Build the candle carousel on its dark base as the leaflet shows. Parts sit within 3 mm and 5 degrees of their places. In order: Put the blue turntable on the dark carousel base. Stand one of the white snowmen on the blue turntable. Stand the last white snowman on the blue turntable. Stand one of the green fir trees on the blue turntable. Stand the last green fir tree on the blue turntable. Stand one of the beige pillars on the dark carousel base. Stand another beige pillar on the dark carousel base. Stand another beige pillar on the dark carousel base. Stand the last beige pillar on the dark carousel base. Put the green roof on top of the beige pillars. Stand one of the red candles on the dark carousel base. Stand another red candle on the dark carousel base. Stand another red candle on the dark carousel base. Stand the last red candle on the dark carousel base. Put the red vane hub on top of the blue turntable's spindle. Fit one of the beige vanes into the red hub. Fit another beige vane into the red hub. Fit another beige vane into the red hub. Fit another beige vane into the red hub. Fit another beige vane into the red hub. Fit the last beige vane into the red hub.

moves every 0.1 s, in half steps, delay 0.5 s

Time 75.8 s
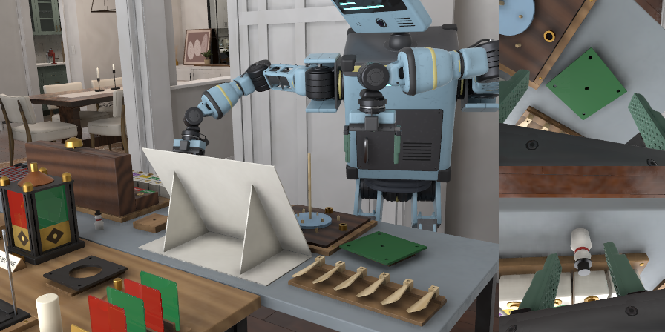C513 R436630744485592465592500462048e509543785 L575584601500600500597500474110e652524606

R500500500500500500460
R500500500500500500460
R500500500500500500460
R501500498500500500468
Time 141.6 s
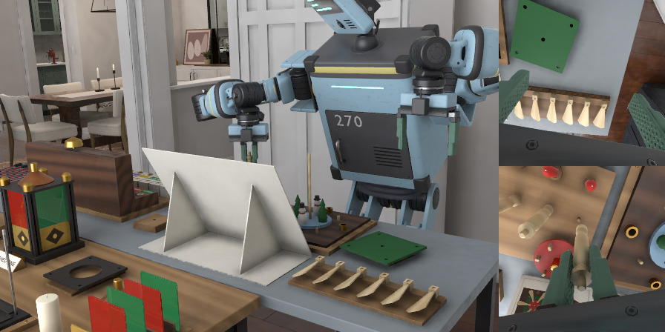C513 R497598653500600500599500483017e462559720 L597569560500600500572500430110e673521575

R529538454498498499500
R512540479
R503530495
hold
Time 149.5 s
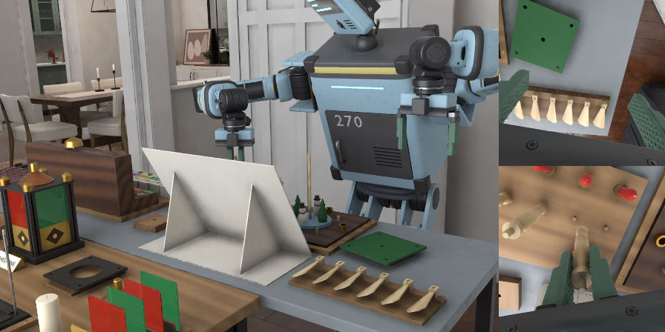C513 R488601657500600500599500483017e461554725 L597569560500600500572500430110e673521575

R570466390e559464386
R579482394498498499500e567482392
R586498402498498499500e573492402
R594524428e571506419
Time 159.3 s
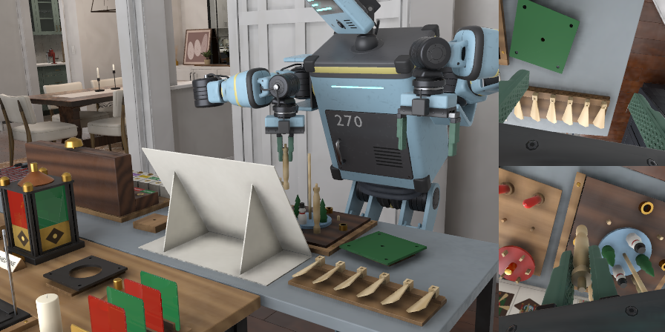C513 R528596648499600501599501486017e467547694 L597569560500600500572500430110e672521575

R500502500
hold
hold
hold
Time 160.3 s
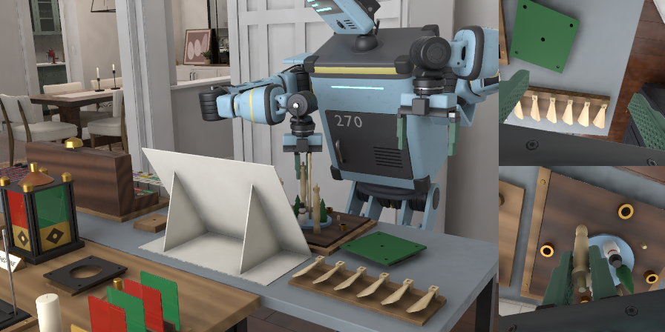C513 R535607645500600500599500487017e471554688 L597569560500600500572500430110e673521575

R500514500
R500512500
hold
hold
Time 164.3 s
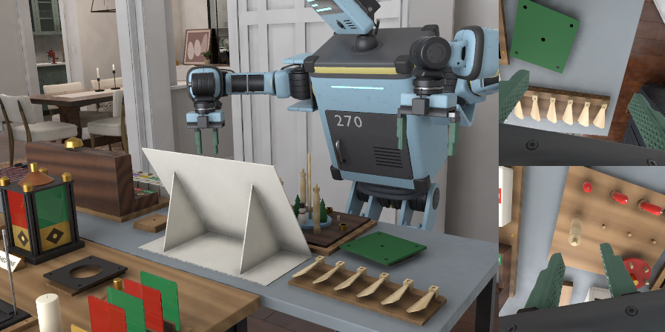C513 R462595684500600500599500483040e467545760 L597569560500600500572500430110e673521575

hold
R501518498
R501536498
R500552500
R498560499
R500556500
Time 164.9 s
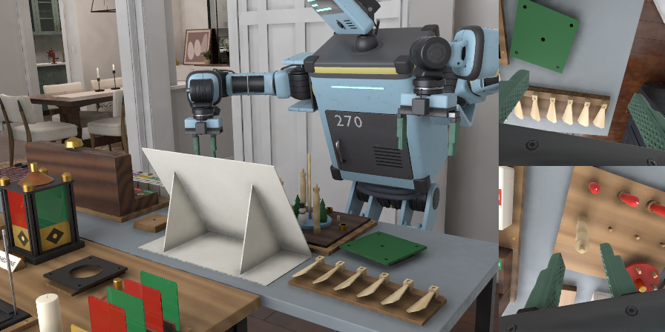C513 R461598684500600500599500483040e468546761 L597569560500600500572500430110e673521575

R500542500
R500522500
hold
hold
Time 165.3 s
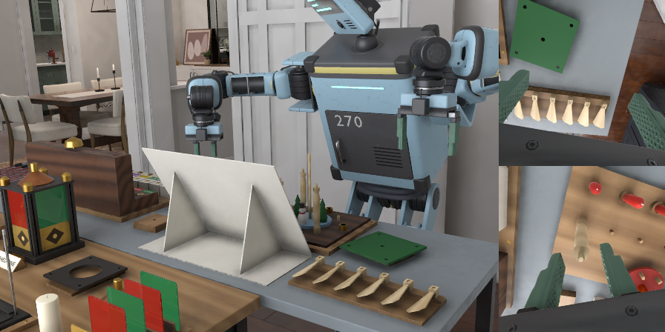C513 R461607684500600500599500483040e468548761 L597569560500600500572500430110e673521575

R500500500500500500460
hold
hold
hold
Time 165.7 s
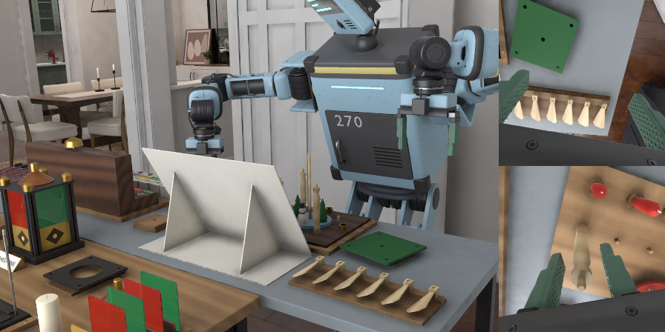C513 R461614684500600500599500483040e467549760 L597569560500600500572500430110e673521575

R500498500
R500484500
R503466499
R514440494
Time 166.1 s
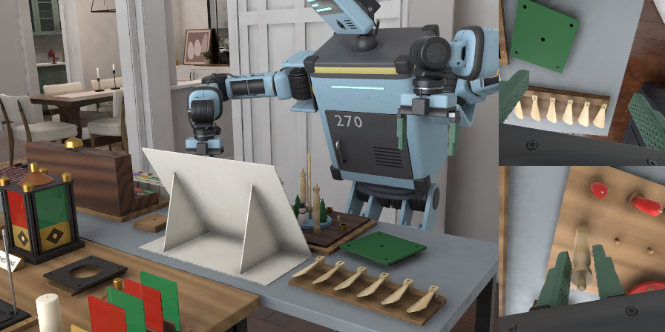C513 R461614684500600500599500483018e467549760 L597569560500600500572500430110e673521575

R528416485
R548402470e486480469
R567400460e480478450
R576398455e477478433
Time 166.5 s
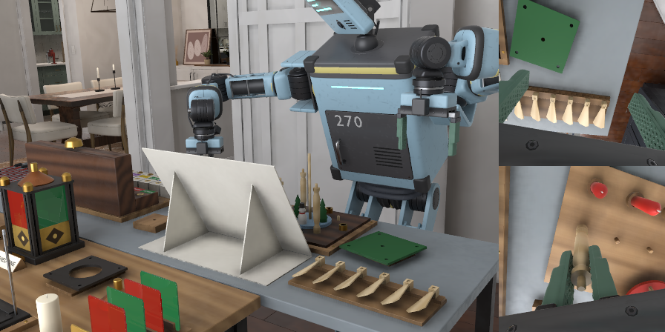C513 R461613684500600500599500483017e467549761 L597569560500600500572500430110e673521575

R576402455501498498500e479476420
R582408451e482468411
R591418447500498500500e486462397
R601440441500498500500e493454392
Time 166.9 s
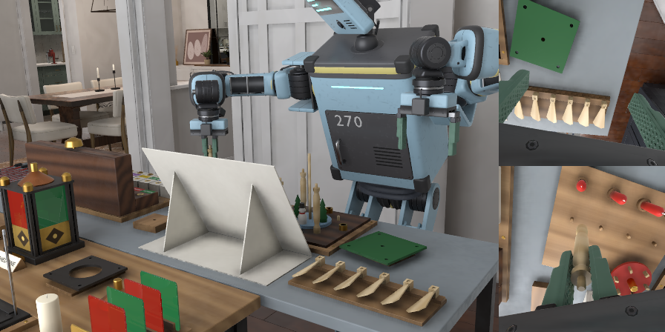C513 R469593679499600500599501483017e465545755 L597569560500600500572500430110e673521575

R608462435e504446388
R612480433e516454378
R614496432e524468376
R614512432501498498500e534480374
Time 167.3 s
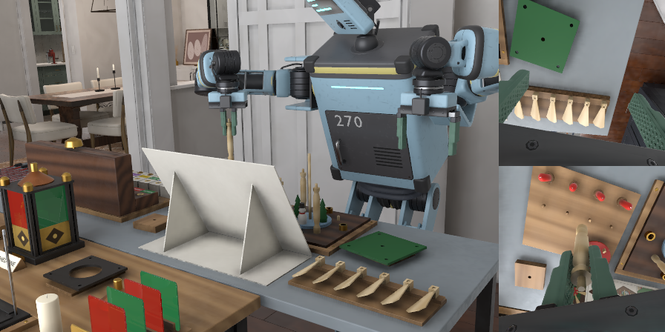C513 R484575670499600500599501484017e462540741 L597569560500600500572500430110e673521575

R612522431
R608542435498498499500
R602560439
R596574442
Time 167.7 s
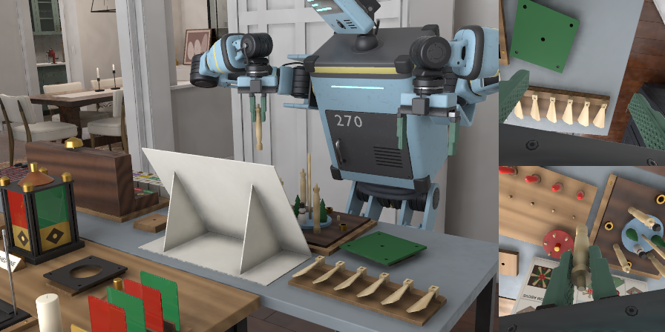C513 R510565655499600500599501485017e464528709 L597569560500600500572500430110e672521575

R590582444
R584586448e557538426
R572588453498498499500
R544586470
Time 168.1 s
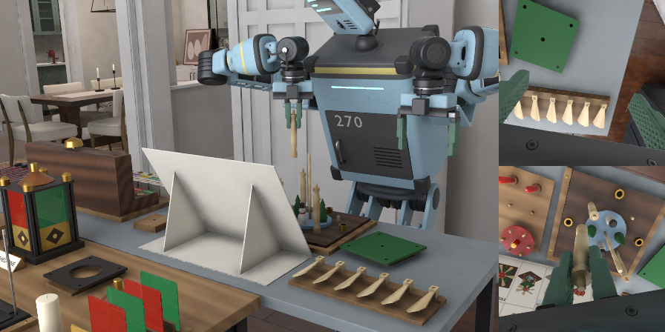C513 R534572641498600500599502486017e475528683 L597569560500600500572500430110e672521575

R518584487e512564486
R502566496
R500544500
R500520500
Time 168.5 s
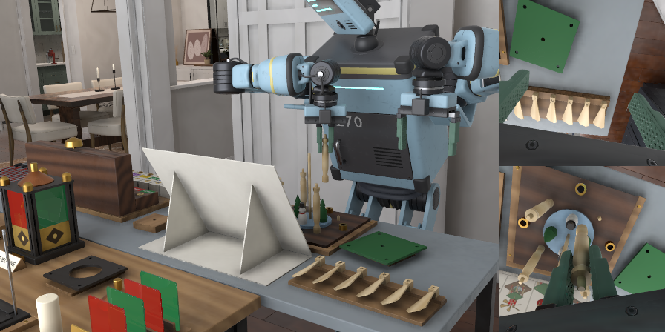C513 R554589629499600500599501486017e488536665 L597569560500600500572500430110e672521575

R501506498
hold
hold
hold
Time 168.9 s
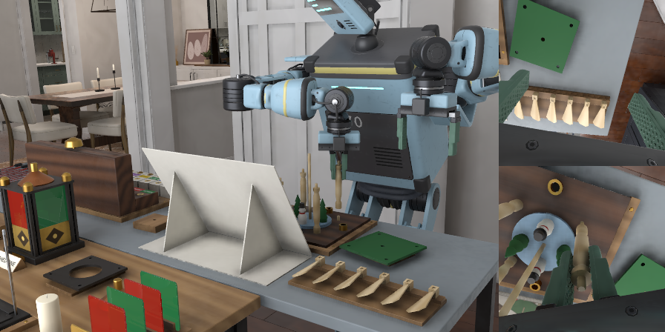C513 R558605627499600500599501487017e490546663 L597569560500600500572500430110e673521575

R497504501
R497510501
R499512502
R500510500
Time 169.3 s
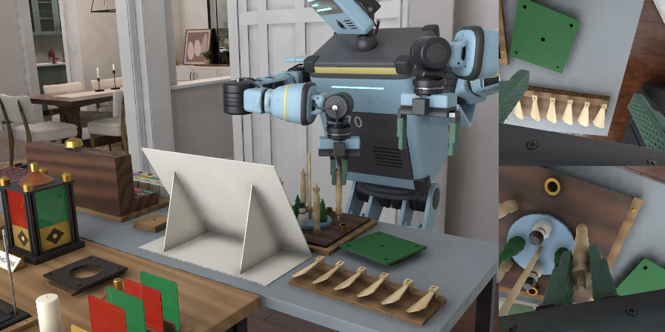C513 R558607627499600500599501487017e490547663 L597569560500600500572500430110e673521575

R500512500
R500516500
R500516500
R500512500
R500506500
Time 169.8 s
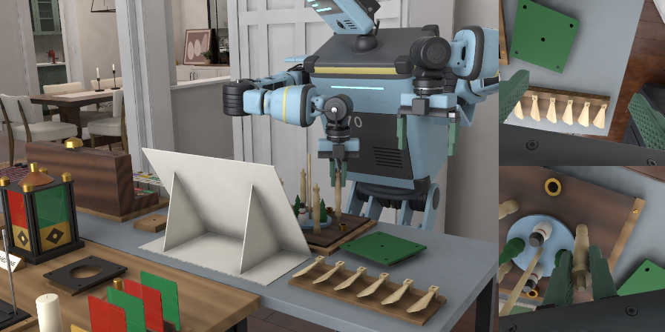C513 R558608627499600500599501487017e490548663 L597569560500600500572500430110e673521575

R500502500
hold
hold
R500502500501500498513
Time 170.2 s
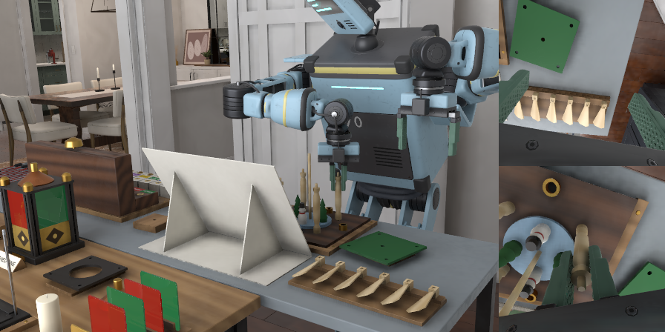C513 R558611627499600500599501487017e490550663 L597569560500600500572500430110e673521575

hold
hold
hold
hold
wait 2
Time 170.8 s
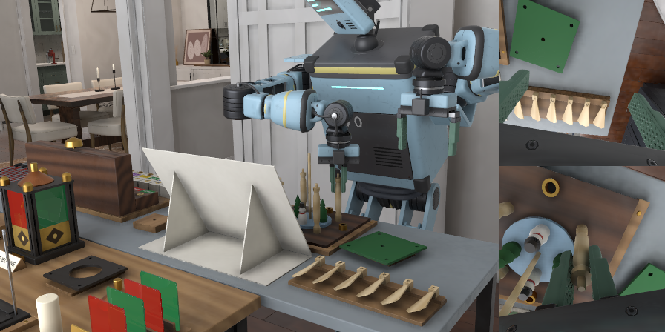C513 R558612627500600500599500487029e490550664 L597569560500600500572500430110e673521575

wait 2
R500484500 L500506500504490502460
R500466500 L499516497507476504460
R500446500 L500530496513456509460
R499430502 L498542495520438510460
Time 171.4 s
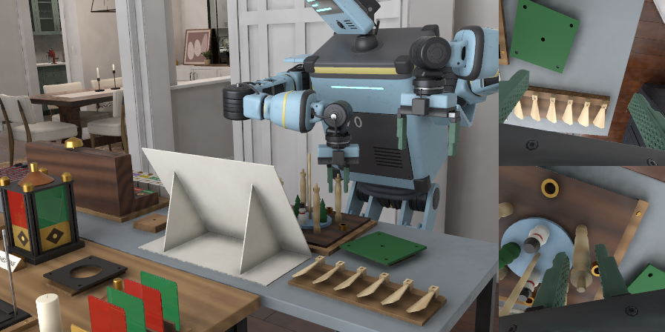C513 R558612627500600500599500487030e490550664 L597569560500600500572500430110e673521575

R490418506e491448509 L498552495527422509460e515524501
R476414517 L496556494532414507463e515526501
R453414537500502500500 L496558494537412503500e515528501
R432416556500504500500 L498560495541412498500e509530500
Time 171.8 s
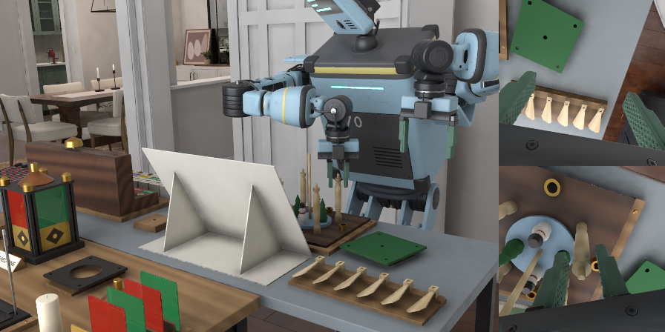C513 R558605627500600500599500487030e490547664 L597572560496600505583506444082e674523575

R421416564500504500500 L496556494545412495500e506526496
R417422568502504501500 L497558492547414490500e502526496
R411432572502504501500 L498556490549418486500e496522496
R404446577502504501500 L497556492554422482500
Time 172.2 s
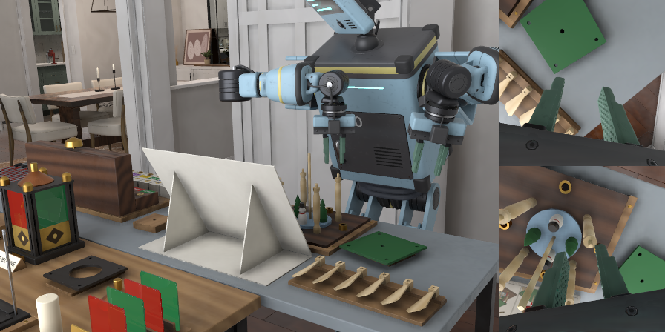C513 R554589630500600500599500487030e487538666 L596583558485597520599516497032e676527575

R397466581500504500500 L497556492557424479500
R394488584502504501500 L499558493559426476500
R395498586502504501500 L499554493561432472500
R395504586502506501500 L499554493563436469500
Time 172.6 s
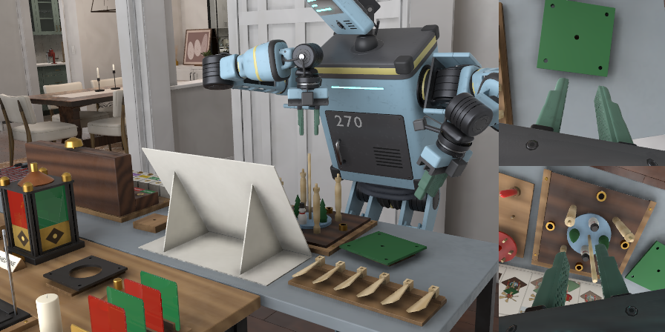C513 R534570645500600499599500483030e472528689 L596597557469586540574495567030e677535574

R396518584 L498554490566440466500e456536485
R397530583502504501500 L497552492567444464500e457548488
R399544582502504501500 L494548499556456468500e464552491
R405550575500504500500 L489540508543470477500
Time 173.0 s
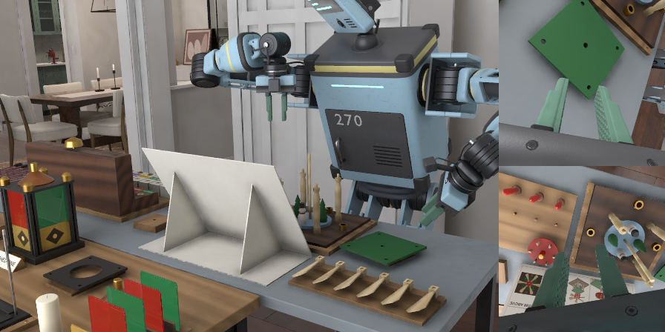C513 R515565661500600499598500481030e463530710 L595607555458573554532456584030e674540572

R414554569500504500500 L485532517524484487500
R426550559502504501500 L482520518509494496500
R447536543 L489510513501498498500
R467522526499502502500
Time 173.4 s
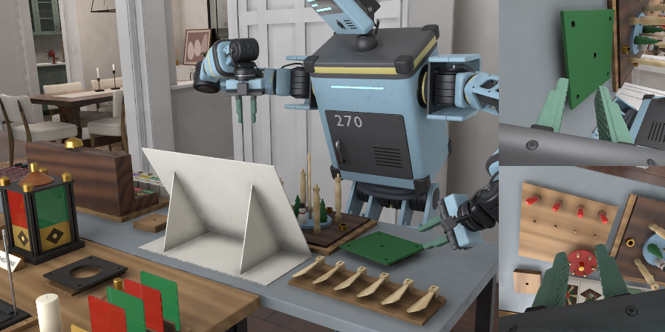C513 R490571681500600500597500477030e464539750 L594620553448553567479416550030e664552569

R486510511
hold
R498500499
hold
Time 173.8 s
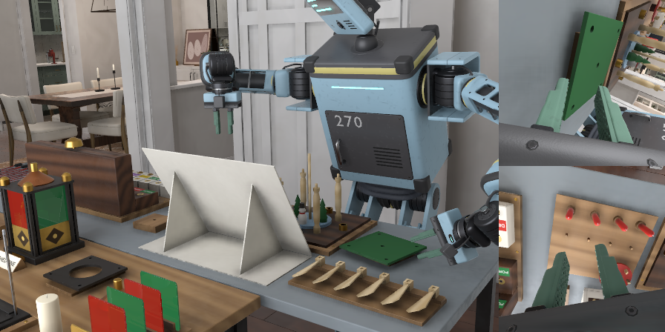C513 R474581694500600500597500475030e472542770 L591625557446549569470413538030e661555569

hold
hold
L495506506
L488510514
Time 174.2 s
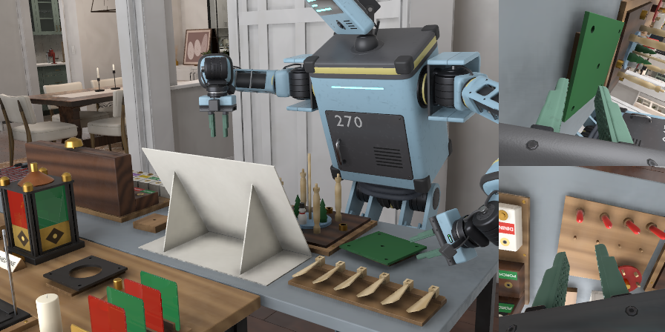C513 R472583696500600500597500474030e473542772 L591625556446549568470413539030e661555569

L481516524
L476522530
L480520528
L487514518
L494506508
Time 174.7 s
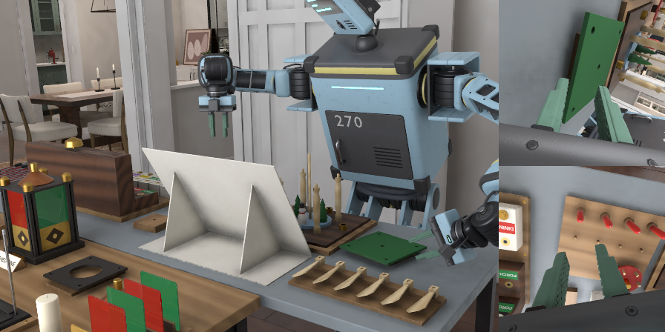C513 R472583696500600500597500474030e473542772 L591626557446549568470413539030e661555569

L498502504
hold
hold
L500500500500500500470
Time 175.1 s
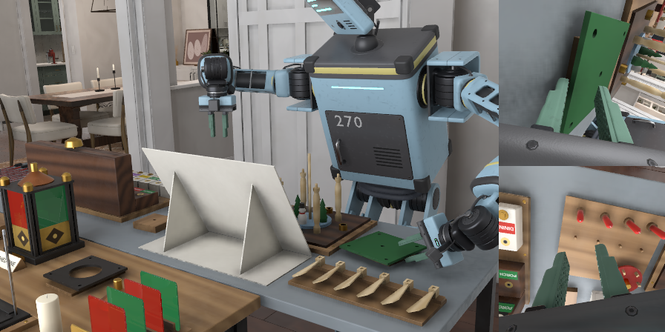C513 R472583696500600500597500474030e473543772 L586630563446549568470413539030e660557569

hold
hold
hold
hold
L500494500502500501500
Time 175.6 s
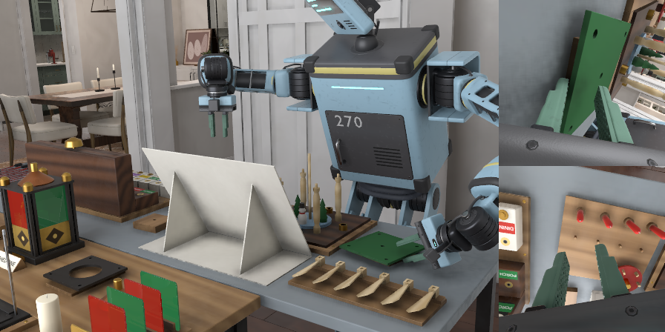C513 R472583696500600500597500474030e473542772 L586630564446549568470413539030e660557569

L500482500505500503500
L500472500508500506500
L499464502510500507500
L497462501512500508500
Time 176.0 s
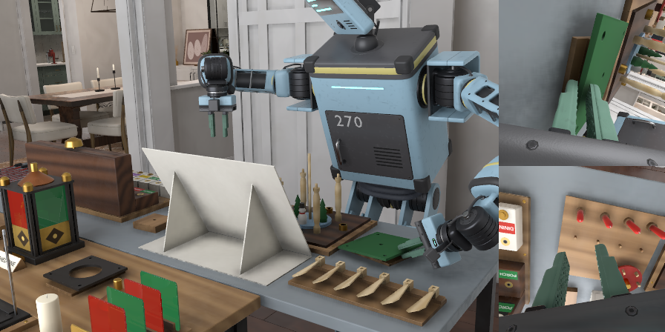C513 R472583696500600500597500474030e473542772 L586630564446548569470413538011e660557569

L496462503513500511500e502494501
L498468504511500510500
L496472503509500509500
L499484502507500504500
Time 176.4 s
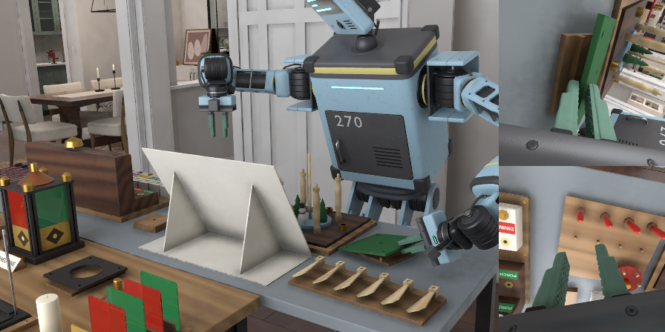C513 R472583696500600500597500474030e473543772 L585625564444542571474409534008e661557569

hold
hold
hold
hold
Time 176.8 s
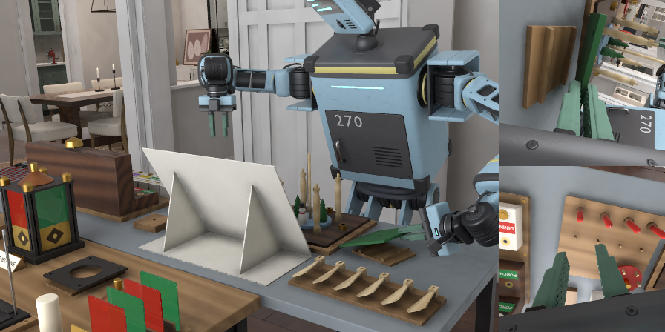C513 R472582696499600500597500474030e473542772 L585618565442533574480406527005e662556569

L499486502
L498468504501500503500
L489440513503496504500
L480416528506494505500
L471396541510492507500e544458511
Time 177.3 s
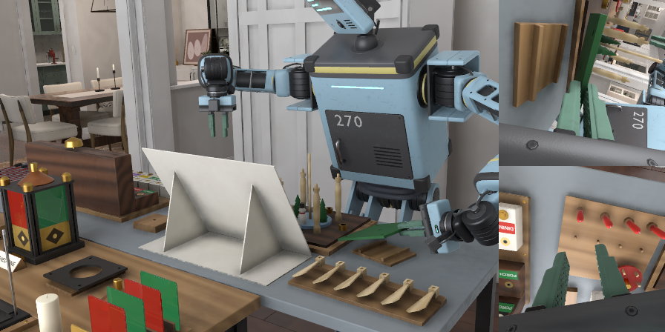C513 R472583696500600500597500474030e473542772 L585616565441530575481405524005e662557569

L463386553511490510500e547460514
L456388561513488511500e542470514
L450398569513488511500e532480512
L441420582512488512500e514490507
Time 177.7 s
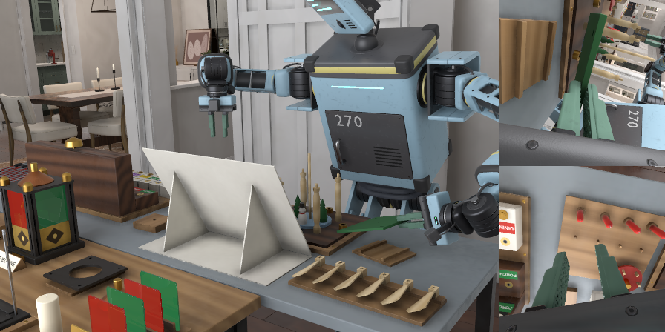C513 R472583696500600500597500474030e473542772 L584609566440529575482404523005e665553570

L433442594512488512500
L429468603512488512500
L428494605512488512500
L433508594510490512500e457536483
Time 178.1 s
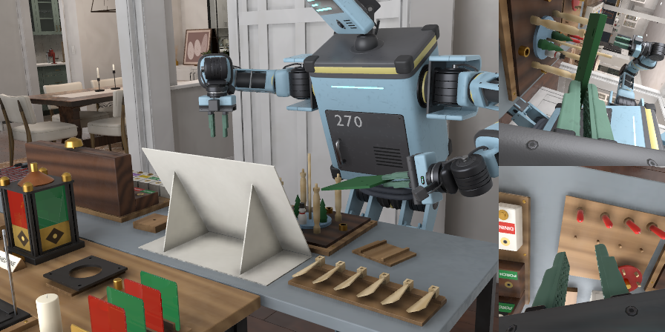C513 R472583696500600500597500474030e473542772 L576586577433520572487402515005e675545572

L446520578509492509500
L466528550
L484528523501498503500
L494520508501498503500
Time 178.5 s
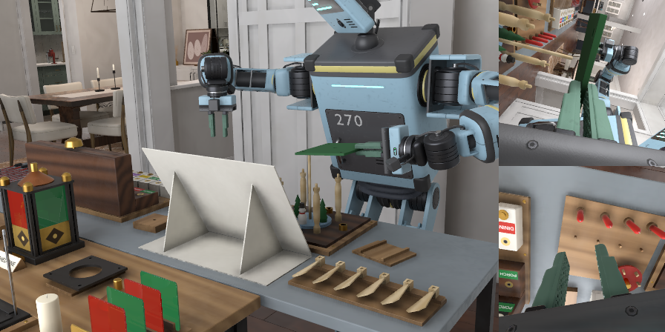C513 R472583696500600500597500474030e473542772 L561572600425507566495400504005e674547572

hold
hold
hold
hold
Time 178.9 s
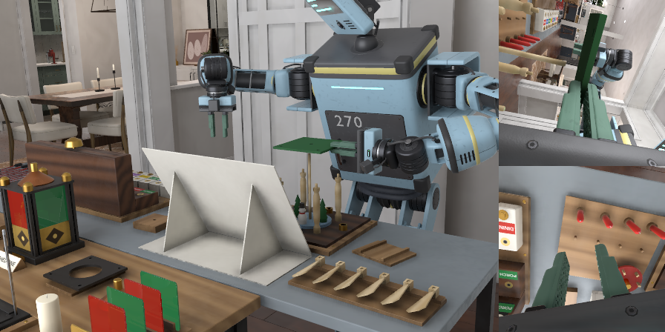C513 R472583696500600500597500474030e473542772 L551575614422500563500400499005e667553570

L500508500
L500514500498500499500
L498514499
L498512499
L500514500
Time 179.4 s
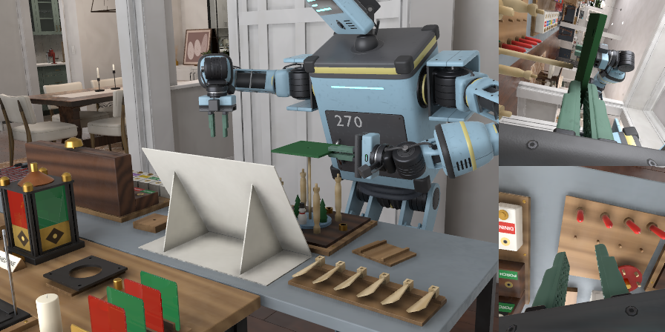C513 R472583696500600500597500474030e473542772 L550578615421499562501400499005e666556570

L500512500
L500508500
hold
hold
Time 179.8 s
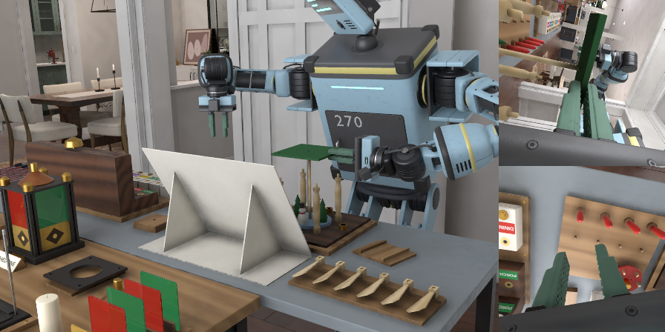C513 R472583696500600500597500474030e473542772 L550580615421500562500400500005e666557570

hold
L500512500
L500526500
L500538500502500501500
